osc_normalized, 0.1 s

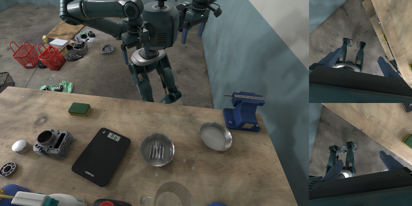R 254 -330 247, 0 0 -100, 0 -100 0, 110. L 347 -62 306, 0 0 -100, 0 -100 0, 110. Camera 777 -659 664, -47 41 -78, 62 78 4

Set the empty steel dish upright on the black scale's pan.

[0.035, -0.030, 0.012, 0.019, -0.037, -0.035, -1.00, 0.000, 0.000, 0.000, 0.000, 0.000, 0.000, -1.00]
